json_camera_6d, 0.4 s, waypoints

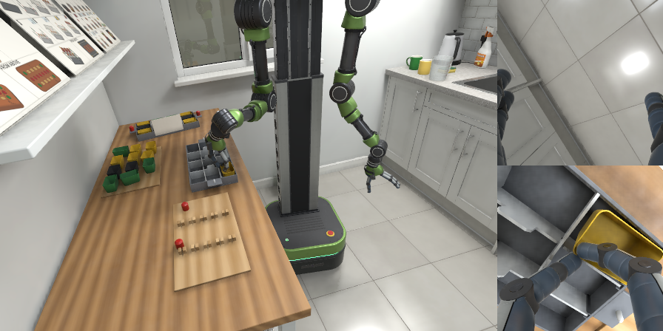R -128 -2 1198, 9 81 57, 83 26 -49, 11, tips 0 -7 145, 12 6 144, -12 37 147. L 715 119 1465, 52 82 23, -70 26 66, 126, tips 0 75 145, 12 -74 147, -12 -74 147. Base. Camera 1539, -10 -84 -53
{"right": {"position": [-0.128, -0.002, 1.198], "rotation": [0.548, -0.520, 0.655, 0.832, 0.258, -0.491], "gripper": 0.011, "thumb": [0.000, -0.007, 0.145], "index": [0.012, 0.006, 0.144], "middle": [-0.012, 0.037, 0.147]}, "left": {"position": [0.715, 0.119, 1.465], "rotation": [-0.488, 0.504, -0.712, -0.700, 0.261, 0.665], "gripper": 0.126, "thumb": [0.000, 0.075, 0.145], "index": [0.012, -0.074, 0.147], "middle": [-0.012, -0.074, 0.147]}, "base": [0.000, 0.000, 0.000]}

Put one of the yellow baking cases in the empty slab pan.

{"right": {"position": [-0.127, 0.002, 1.200], "rotation": [0.548, -0.519, 0.656, 0.832, 0.257, -0.491], "gripper": 0.000, "thumb": [0.000, -0.005, 0.144], "index": [0.012, 0.002, 0.142], "middle": [-0.012, 0.037, 0.147]}, "left": {"position": [0.715, 0.119, 1.465], "rotation": [-0.488, 0.505, -0.712, -0.700, 0.261, 0.665], "gripper": 0.126, "thumb": [0.000, 0.075, 0.145], "index": [0.012, -0.074, 0.147], "middle": [-0.012, -0.074, 0.147]}, "base": [0.000, 0.000, 0.000]}
